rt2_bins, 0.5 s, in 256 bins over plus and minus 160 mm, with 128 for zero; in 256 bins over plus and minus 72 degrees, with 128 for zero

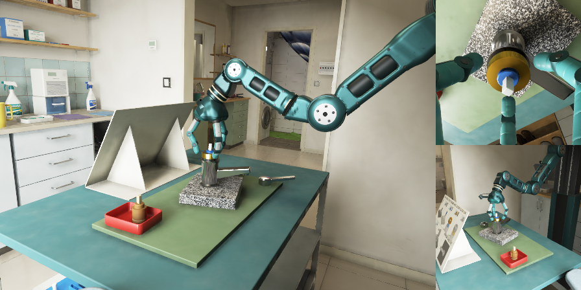R 628 8 150, 0 0 -100, -97 -24 0, 63, tips 0 -40 152, 35 20 152, -34 20 153. Camera 266 819 371, 38 -90 -22, -92 -39 4

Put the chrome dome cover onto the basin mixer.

0 116 89 146 123 112 138 139 128 128 128 128 128 128 128 128 128
